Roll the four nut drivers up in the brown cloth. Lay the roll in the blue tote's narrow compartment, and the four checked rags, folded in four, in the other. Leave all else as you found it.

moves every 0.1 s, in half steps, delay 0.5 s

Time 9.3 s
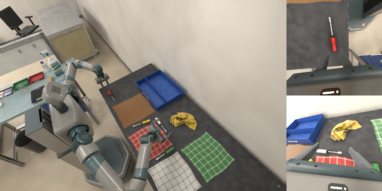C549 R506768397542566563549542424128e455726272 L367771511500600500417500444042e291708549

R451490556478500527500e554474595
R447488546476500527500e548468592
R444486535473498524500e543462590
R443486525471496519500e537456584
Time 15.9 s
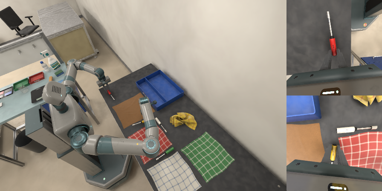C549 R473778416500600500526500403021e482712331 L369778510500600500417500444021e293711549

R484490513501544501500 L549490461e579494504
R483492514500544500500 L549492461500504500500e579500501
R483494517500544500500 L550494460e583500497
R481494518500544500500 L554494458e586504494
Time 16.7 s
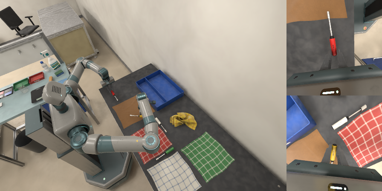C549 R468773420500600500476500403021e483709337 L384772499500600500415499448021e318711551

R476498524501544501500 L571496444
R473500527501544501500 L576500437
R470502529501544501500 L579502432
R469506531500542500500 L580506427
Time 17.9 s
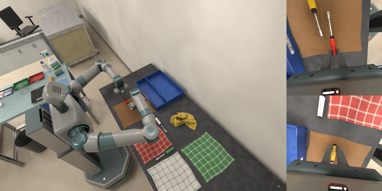C549 R455776434500600500416500445021e482712354 L422775470499600500414499449021e369714536

R494520500 L503518500
L500510500
hold
hold
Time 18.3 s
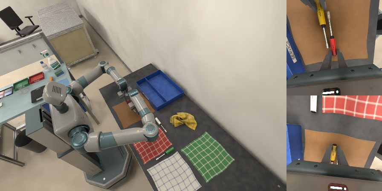C549 R452781435500600500414500449021e481714356 L426781468500600500414500449021e373717534

L499498499
hold
R499498499501502499510 L499498499500500500510
R499498499501502499509 L499498499500500500509
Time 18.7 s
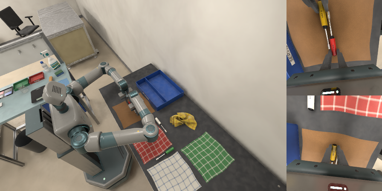C549 R452784435500600500414500449021e481716356 L427783468500600500414500449021e373719533

hold
R499498499500500500500
L500496500
R499486499 L499486499
R499470496500500500503 L499470499
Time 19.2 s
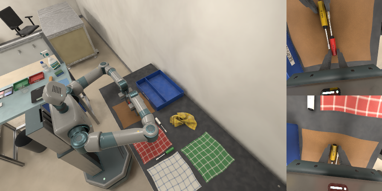C549 R452784435500600500414500449031e481716356 L427783468500600500414500449030e373719533

R503450489500498500500 L500450497500500500503
R512438478500494500500 L504438493
R530444454500482500500 L523444478
R550458431500472500500 L540458464
R560476416500462500500 L556474451
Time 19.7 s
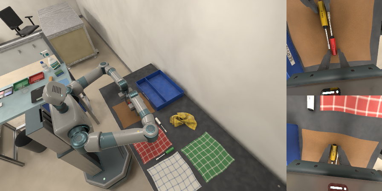C549 R452783435500600500414500449030e481715356 L427782468500600500414500449030e373718533

R565482414500458500500 L561482448
R562488414500456500500 L563488447
R562490417500458500503 L561490448501500499503
R560492419499458499500 L560492450
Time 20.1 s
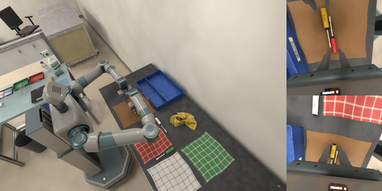C549 R455773430500600500417500444033e482710348 L429773466500600500414500449033e377713531

R560492419499458499500e487492421 L560494450
R560494419499456499500e484492418 L561496448
R560494419500456500500e481494421 L561496448
R560496419500456500500e480496425 L561496448
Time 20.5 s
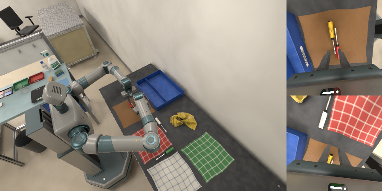C549 R466771416500600501433500426033e482709331 L440770458499600500414499449034e388711522

R560496419499458499500 L561496448
R560498419499458499500 L561496448e543492435
R559498420499458499500 L560496450
R557500421499456499500 L559498451
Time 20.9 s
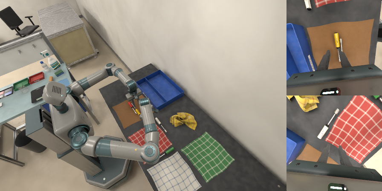C549 R477770402500600500454500411036e480708315 L451770449499600500414500449036e398710512

R556502423499456499500 L557502453
R555502424499456499500 L556504454
R553502426500458500500 L554504455
R550504428500458500500 L553504457
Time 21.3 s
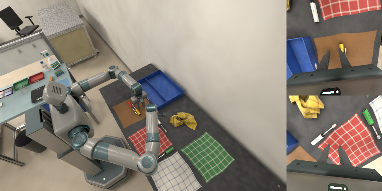C549 R488770388500600500478500402036e476707303 L462769440499600500414499449036e406709501

R550504428500458500500 L553506457
R552508430499456499500 L551508455
R552510430499456499500 L551512455499502499500
R550518431499458499500 L553516457
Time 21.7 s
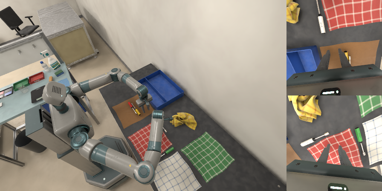C549 R499770375500600500504500400036e472708293 L473770432499600500414499449036e412709489

R547522434500460497500 L550524460
R533532451500470497500e490504484 L537532469
R519538471500482500500 L519538482
R504540490500492500500 L506540494
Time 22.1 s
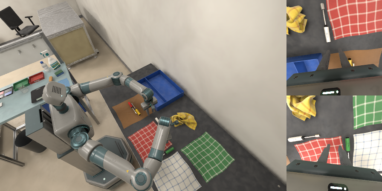C549 R508772363499600500530500404036e468709287 L482771424499600500414499449036e417709476

R500536500 L499538501e502518490
R499528501 L499530501
R497520500 L497522500
R497512500
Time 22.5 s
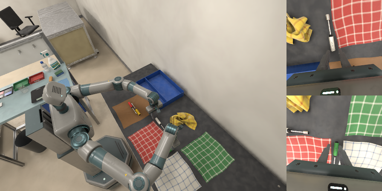C549 R516777352500600500550500413036e466709283 L491776418499600500414499450036e420712465

hold
hold
hold
R497496500499500499464 L497498500501500499464
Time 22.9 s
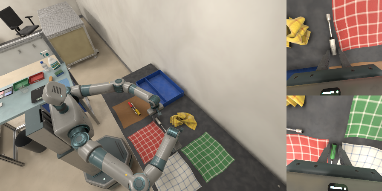C549 R517783352499600500551500414036e466711284 L491783417500600500414499450036e420714464

hold
hold
hold
hold
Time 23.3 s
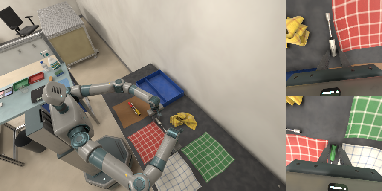C549 R517784352500600500551500414036e466711283 L491784417500600500414500450036e420715464

hold
hold
hold
R497496503
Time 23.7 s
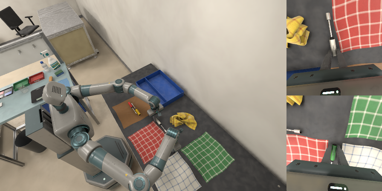C549 R517784352500600500551500414021e466711284 L491784417500600500414500450021e420715464

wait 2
R496482501500502500500 L496484501
R496468501500504500500 L494470503
R494446503500510500500 L491446506
R491434506500514500500 L486434508
R481438515500526500500 L476440518
R469456525500536500500 L464458526499500501500
R454474536500542500500 L454474536
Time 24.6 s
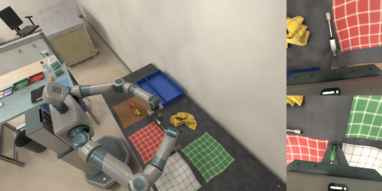C549 R516782352500600500550500414021e466711283 L491782417500600500414500450021e420714465

R444482543500544500500 L449482542e484496563
R434486547500544500500 L447486546e478496569
R430488552501544501500 L446488547e477496568
R427490554501546501500 L443492550
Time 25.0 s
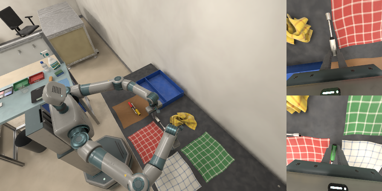C549 R514773354500600500539500408021e466708284 L488773420501600500414501450021e419709470

R424492557500546503500e517494526 L441494552
R422494560499546501500 L440494553
R421494563499544501500 L441494554
R420494567501544501500 L440494556
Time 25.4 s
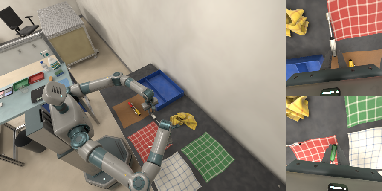C549 R504771361501600500513500401021e467708285 L480770427501600500414500450021e415708483

R420496570501544501500 L441496557
R420496578501546501500 L440496559
R420496584500546500500 L440498562
R420498592500546500500 L441498566e450498569
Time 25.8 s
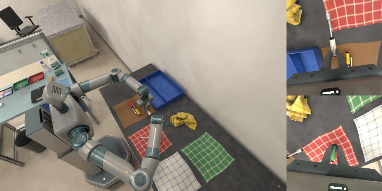C549 R491770371500600499486499401021e470707290 L470770436500600500414500450021e409709495

R420500595500544500500 L441500569
R420502598501542501500e533500611 L444502569
R421504599501542501500e530500611 L445504567
R420506601501542501500 L447506566
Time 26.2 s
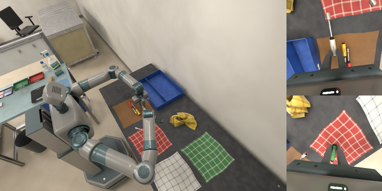C549 R478769384500600500460500408021e474708300 L460769446500600500414500450021e401710507

R421508602501540501500 L448508564
R421510602500538500500 L450510563500498500500
R425514601500538500500 L450514560
R428524595500534500500 L451522550
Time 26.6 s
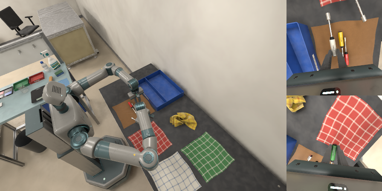C549 R464770400500600500438500422021e480708318 L450770457500600500414500450021e392709519

R438530586501528501500 L454530539
R460534559503516500500 L469532522
R480534531503508500500 L483534508
R494532511 L492532497
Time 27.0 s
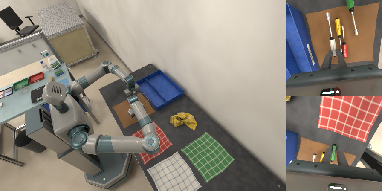C549 R451772418500600499421500439021e483709340 L442772468500600500414500449021e382711528

R500530503 L496530496
R501526501 L496524496
R501518501 L496518499
R501510501 L496510499
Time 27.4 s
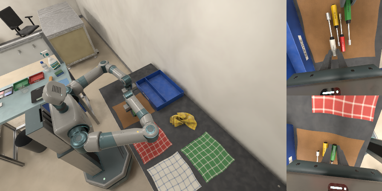C549 R443779430500600500414500449021e482713355 L436778473500600500414500449021e375715532

L499504499
R499500499
hold
hold
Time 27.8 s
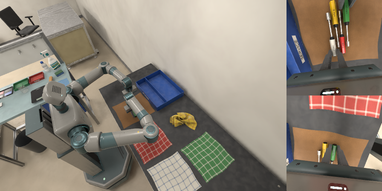C549 R443783430500600500414500449021e481717355 L435783473500600500414500449021e375718532

hold
hold
hold
hold
R499500499
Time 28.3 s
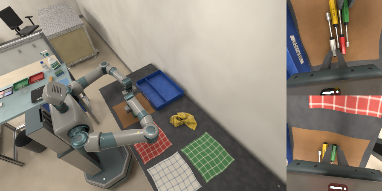C549 R443784430500600500414500449021e481717355 L435783473500600500414500449021e375718532

hold
hold
R499498499500500500510 L499498499500500500510
R499498499500500500507 L499498499500500500507
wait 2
R499492499 L497492500
R499482499 L497482500
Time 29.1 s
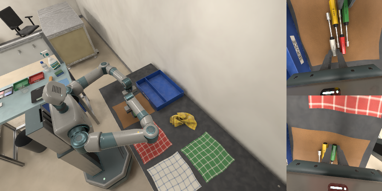C549 R443784430500600500414500449023e481717355 L435783473500600500414500449030e375718532

R500466500e503474500 L500468500
R503452503500500500503 L500456500500500500503
R521454513500500500506 L511458506500500500506
R549470530 L527472513
R573488546 L544490522
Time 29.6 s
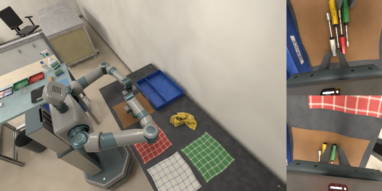C549 R444783430500600500414500449028e481717355 L435783473500600500414500449028e375718532

R587498555 L552498525
R590502555500500500504 L555502528500500500504
R590502555 L555502528
R584504549 L551504526
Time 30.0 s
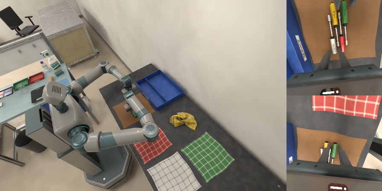C549 R445776431500600500414500449034e482712355 L436776473500600500414500449034e376714532

R573508543 L546508525e517500486
R553514532 L537514520e516500487
R532522519 L524518513
R518526510501500496503 L514524506501500499503
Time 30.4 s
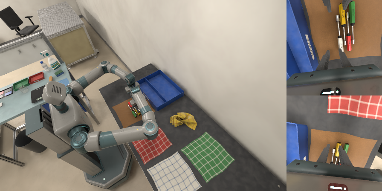C549 R460776441499600499414499449038e481711360 L445776478499600499414499449038e379714530

R511528506 L507526504
R507526504 L506524503
R503522503 L503518503
R501514501e499504504 L503512500
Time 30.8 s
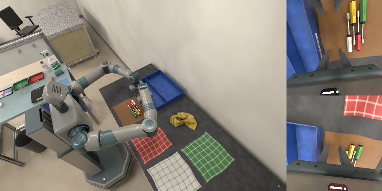C549 R472778448499600499414498449038e480713364 L453778482499600499414499449038e382714528

hold
hold
hold
hold
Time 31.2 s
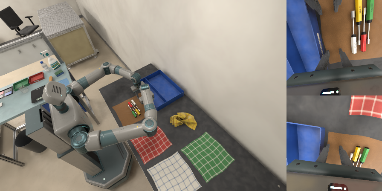C549 R474783449500600500414500449041e480715365 L455783483500600500414500449041e382716527

hold
L497498500
hold
hold
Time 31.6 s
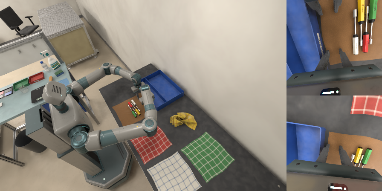C549 R475784450500600500414500449041e480715365 L455784483500600500414500449041e382717527

R499500499 L497500500
R499502499 L497502500
R499506499 L497504500
R499508499 L499506499
R499508499500500500497 L500506500
R499508499500500500496 L500508500500500500497
L500508500500500500509
R500506500
